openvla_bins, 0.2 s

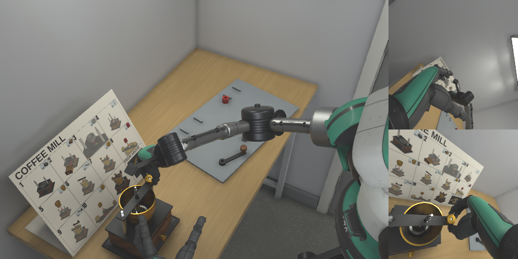R -121 134 1179, 0 73 68, -54 -57 61, 18, tips 11 30 123, 23 65 125, 7 62 124, -10 43 56, -22 42 51. L -45 181 828, 6 -80 60, 99 -3 -13, 96, tips 15 12 123, 21 -106 124, 4 -106 125, -13 -107 122, -28 -104 102. Base. Camera 1096, 0 -73 -69

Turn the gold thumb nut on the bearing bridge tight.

128 128 128 128 143 142 4 129 128 128 128 128 128 128 128 128 128 128 128 128 128 128 128 128 128 128 128 128 255 128 128 128 128 128 128 128 128 128 128 128 128 128 128 128 128 128 128
